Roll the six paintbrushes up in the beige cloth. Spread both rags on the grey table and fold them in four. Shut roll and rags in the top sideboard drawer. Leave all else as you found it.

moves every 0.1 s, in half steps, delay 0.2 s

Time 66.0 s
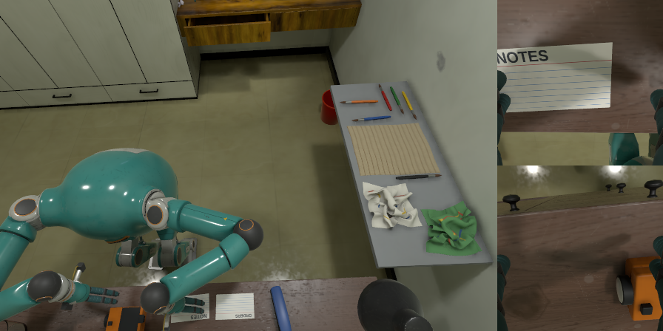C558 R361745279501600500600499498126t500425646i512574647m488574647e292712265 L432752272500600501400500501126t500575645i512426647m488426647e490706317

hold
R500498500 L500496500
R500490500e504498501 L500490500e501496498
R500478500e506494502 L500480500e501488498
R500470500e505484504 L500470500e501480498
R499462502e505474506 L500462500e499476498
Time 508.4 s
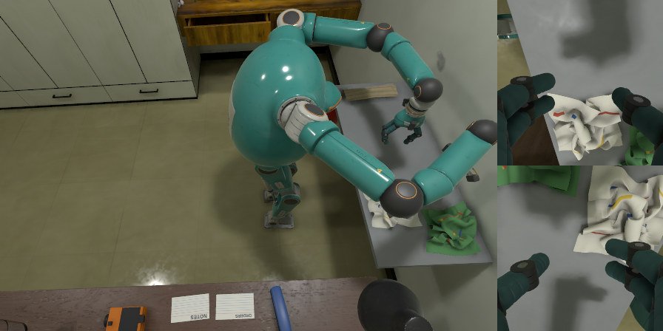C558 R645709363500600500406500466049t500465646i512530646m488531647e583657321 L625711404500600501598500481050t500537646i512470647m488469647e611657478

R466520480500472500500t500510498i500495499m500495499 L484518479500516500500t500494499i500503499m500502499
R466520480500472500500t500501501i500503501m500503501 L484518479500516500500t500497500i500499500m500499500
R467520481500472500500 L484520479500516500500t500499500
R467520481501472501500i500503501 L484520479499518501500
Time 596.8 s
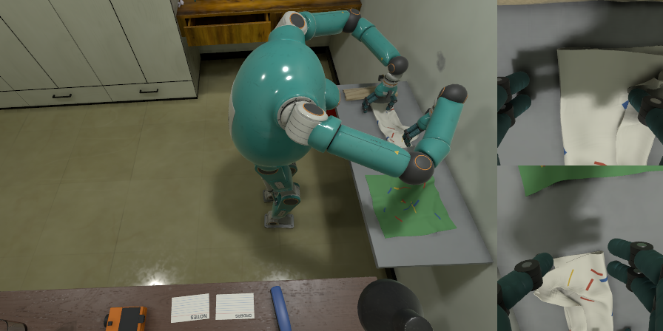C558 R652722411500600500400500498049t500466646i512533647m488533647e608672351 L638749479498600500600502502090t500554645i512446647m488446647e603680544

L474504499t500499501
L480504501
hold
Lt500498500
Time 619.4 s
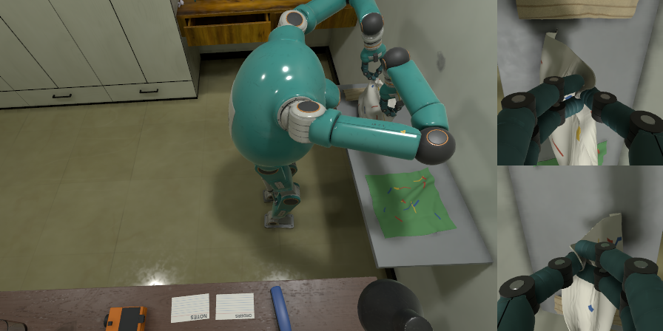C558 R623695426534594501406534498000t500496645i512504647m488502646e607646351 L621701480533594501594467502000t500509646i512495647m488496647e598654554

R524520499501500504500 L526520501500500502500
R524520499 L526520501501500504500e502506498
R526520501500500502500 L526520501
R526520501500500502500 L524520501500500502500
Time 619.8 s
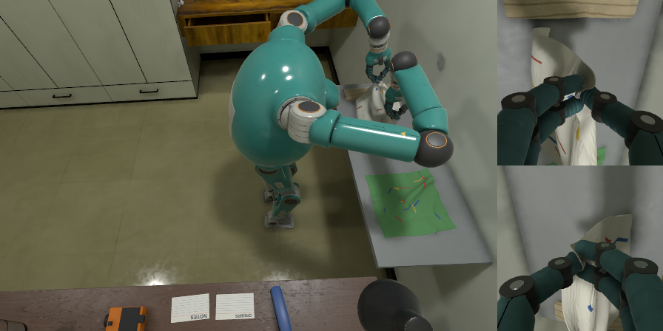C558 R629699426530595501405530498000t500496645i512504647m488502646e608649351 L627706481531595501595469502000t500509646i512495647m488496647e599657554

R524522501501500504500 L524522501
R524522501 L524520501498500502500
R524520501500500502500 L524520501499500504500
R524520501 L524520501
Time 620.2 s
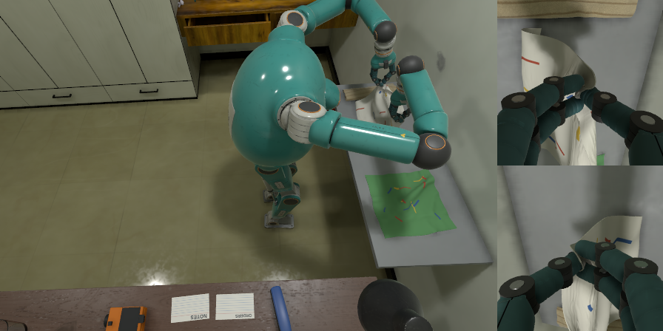C558 R635704426528596501404528498000t500496645i512504647m488502646e609652352 L632710481528596501596472502000t500509646i512495647m488496647e599659553

R522520499498500502500 L524520499500500502500
R522520499499500504500 L524522499500500502500
R524520501 L524520501500500502500
R524520501500500502500 L522520501
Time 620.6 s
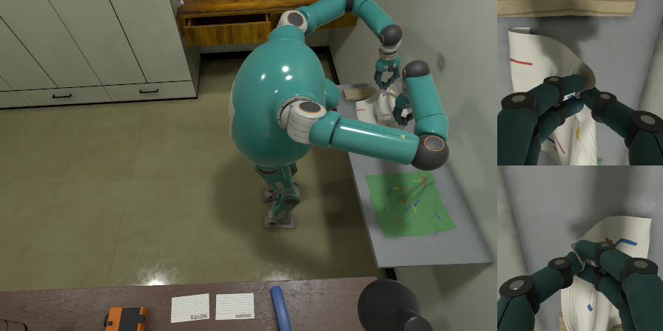C558 R640708426526596500404526498000t500496645i512504647m488502646e609655353 L637715481526597501597474502000t500509646i512495647m488496647e600662552

R522520501 L522518501500500502500
R522520501500500502500 L522518501
R522518501 L522518501
R522518499 L522518501498500502500
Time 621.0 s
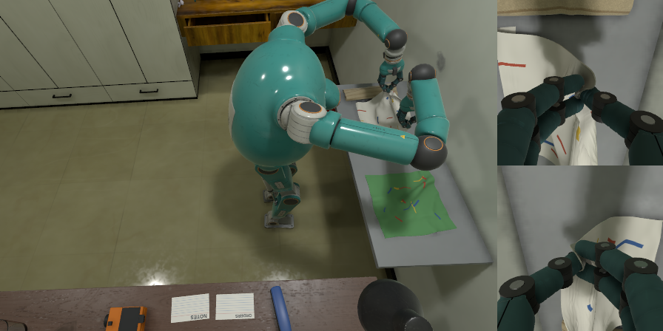C558 R645713427524597500403524498000t500496645i512504647m488502646e610658354 L642719481524597501597476502000t500509646i512495647m488496647e601664550

R522518499500500500500 L522518501
R520518499500500502500 L522518501
R520518501 L522518501
R520518501 L520516499
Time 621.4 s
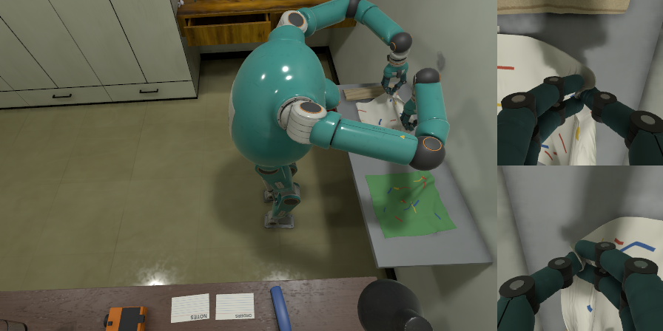C558 R650717427523597500403523498000t500496645i512504647m488502646e611661356 L647723481523597500597477502000t500509646i512495647m488496647e602667549

R520516499 L520516499500500502500
R520516499500500502500 L520516501
R518516500 L518516502
R518514502 L518516500
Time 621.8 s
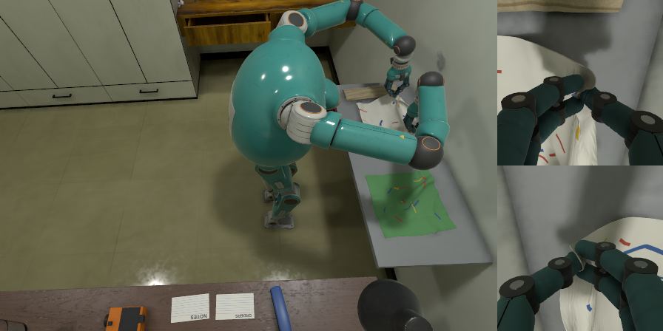C558 R654721427523597500403523498000t500496645i512504647m488502646e612663358 L652727481522598501598478502000t500509646i512495647m488496647e603669547

R518514500 L518514500
R518514500 L518514502
R516514500 L516514502
R510508501 L510508501500500502500
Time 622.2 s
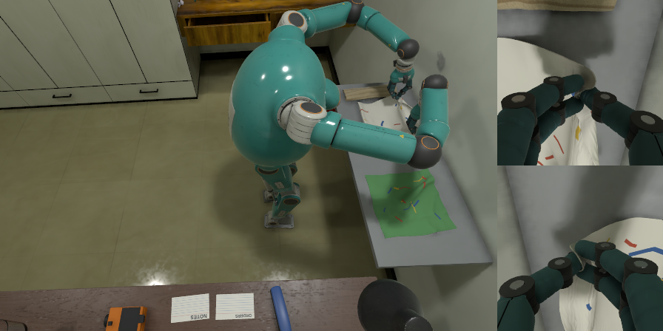C558 R658724427522598501402522498000t500496645i512504647m488502646e612665360 L656731481522598501598478502000t500509646i512495647m488496647e604671545

hold
hold
hold
R504498499500500502500 L504498499
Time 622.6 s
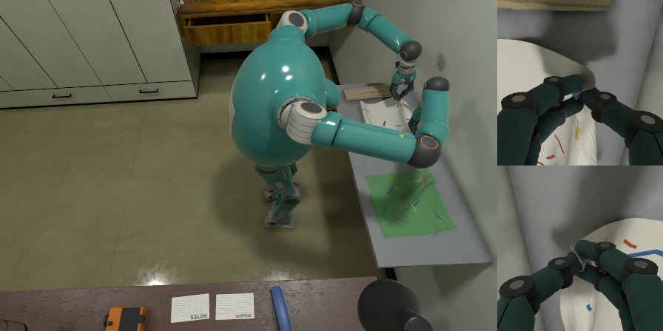C558 R661726427522598501402522498000t500496645i512504647m488502646e613666361 L658732481521598501598479502000t500509646i512495647m488496647e605671544

R508494499 L508494499
R512490498 L512492498
R512490500 L514490498
R514490500 L514490498
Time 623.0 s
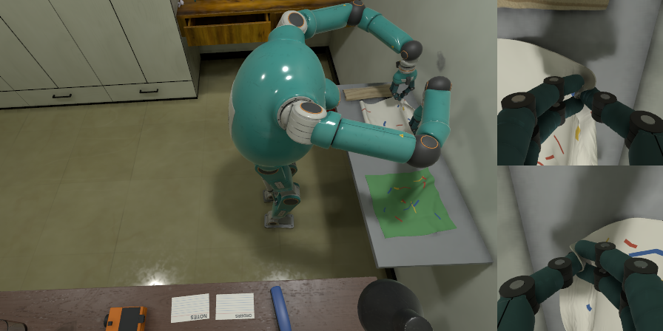C558 R662725427521598501402521498000t500496645i512504647m488502646e613665361 L659732481521598501598479502000t500509646i512495647m488496647e605671543

R514490500 L514490498498500498500
R514490500 L514490498
R512490500 L512490500
R512490498498500502500 L512490500
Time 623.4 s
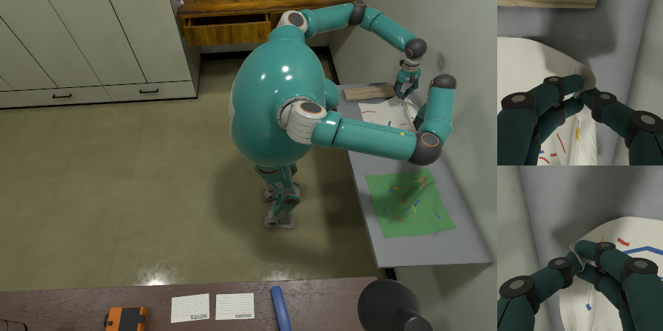C558 R665723427521598501402521498000t500496645i512504647m488502646e613664362 L662730481521598500598479502000t500509646i512495647m488496647e606670542

R514488498 L512490498
R512488500 L512488498
R512488500 L512486500
R510488501 L512488500
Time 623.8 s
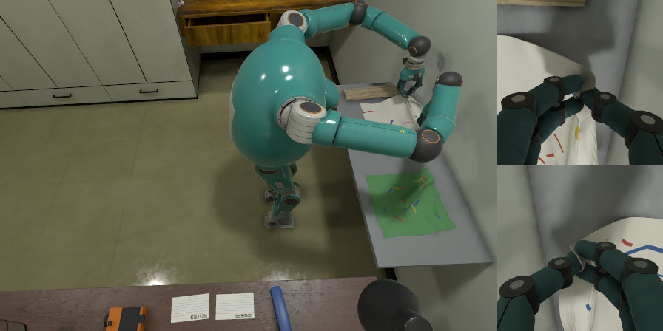C558 R667721426520598500402520498000t500496645i512504647m488502646e614663364 L665727481521598500598479502000t500509646i512495647m488496647e607669540

R510488501 L510490501
R510490499 L508490501
R508492499 L508490501
R504494501
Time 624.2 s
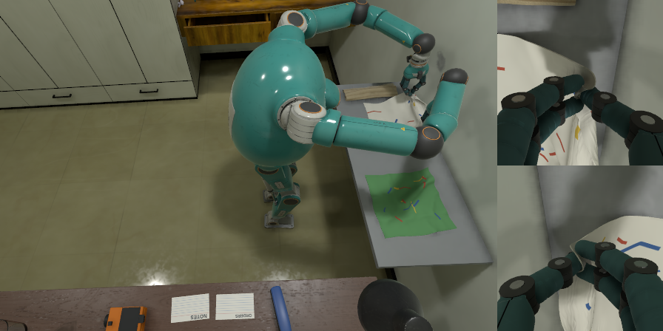C558 R670718426520598500402520498000t500496645i512504647m488502646e614662366 L667725481521598500598479502000t500509646i512495647m488496647e607668539

L502498500
hold
hold
hold
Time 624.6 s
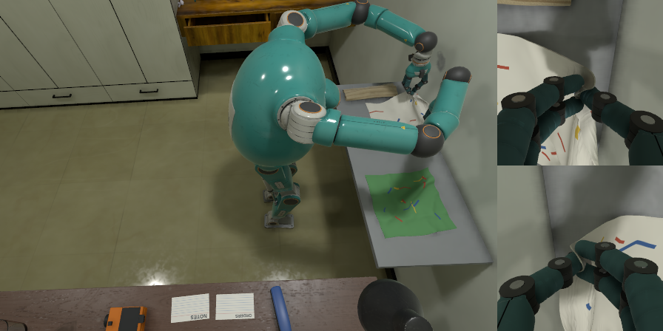C558 R671717427520598500402520498000t500496645i512504647m488502646e614661367 L668724481521598500598479502000t500509646i512495647m488496647e608667538

hold
R502506500 L502504500
R504512499500500498500 L504510501
R504516499 L504514501500500502500
R504514499 L504514501
R504516499502500500500 L504514501
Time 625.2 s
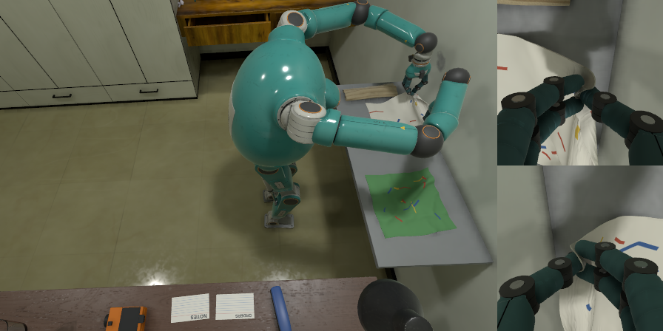C558 R671719427521598500402521498000t500496645i512504647m488502646e614662367 L669725481521598500598479502000t500509646i512495647m488496647e608668538

R504516499 L504514501
R502516500500500498500 L502516502
R502516502 L500516502
R500518502 L500518502502500498500
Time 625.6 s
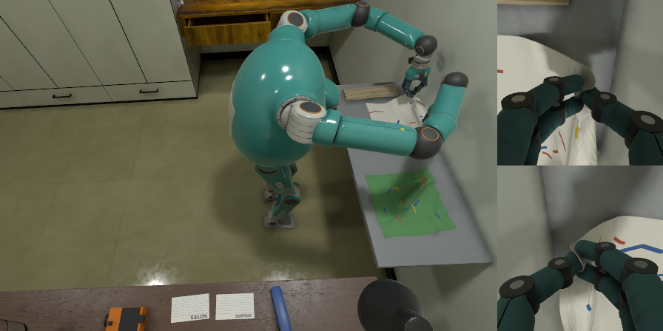C558 R672722426521598501402521498000t500496645i512504647m488502646e614664367 L670728481521598500598479502000t500509646i512495647m488496647e608669537

R498518502 L500518502
R496518501502500498500 L498516502500500498500
R494516501 L496514503
R492512501499500496500 L492512501499500496500
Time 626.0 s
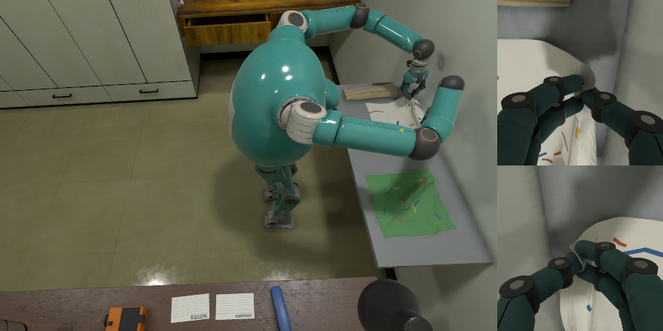C558 R672726427522598501402522498000t500496645i512504647m488502646e614666367 L670732481522598501598478502000t500509646i512495647m488496647e608671537

R490506501499500496500 L490508501
R486502500499502496500 L486502502499500496500
R482500498499500494500 L484500502501500494500
R478500499499500494500 L482500502501500494500
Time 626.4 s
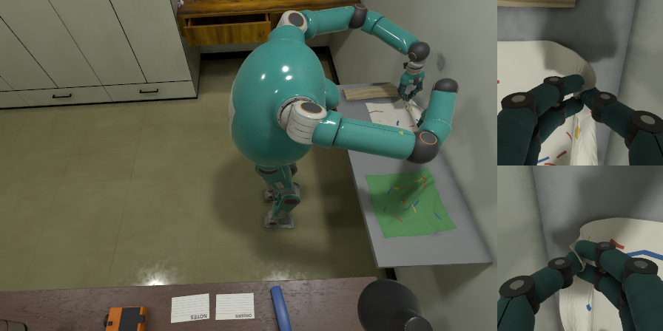C558 R670728427525597501403525499000t500496645i512504647m488502646e614667365 L668734482524597500597476502000t500509646i512495647m488496647e607673539

R478498501501500494500 L482498502499500494500
R480500501501500494500e496492484 L482498502499500494500
R480502501499500496500 L482500500501500496500
R480502499499500496500 L482502500501500496500
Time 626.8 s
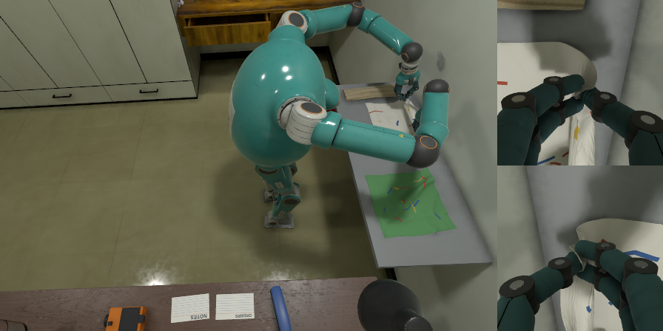C558 R666728427529596501404529499000t500496645i512504647m488502646e613667362 L664734482529596500596471502000t500509646i512495647m488496647e605673543

R480504499499500494500 L482502500499500494500
R478506501499500494500 L480504501499500494500
R478504501499500496500 L482504502501500494500e494496513
R480504501499500496500 L482504502501500496500
